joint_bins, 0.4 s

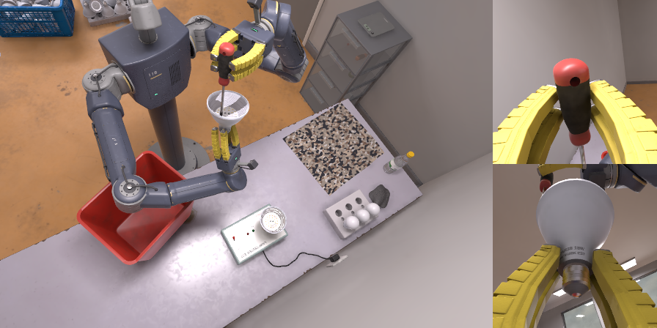R joints 94 25 -101 92 20 127 -93, 511 -67 690, -45 13 88, -34 89 -30, 31. L joints 102 14 -33 94 -110 62 -7, 504 -79 952, 22 -97 12, -96 -24 -12, 28. Camera 823 -402 1473, -20 35 -91, 68 72 13

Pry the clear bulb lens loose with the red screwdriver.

128 128 128 128 128 128 128 50 160 118 103 82 146 167 104 0
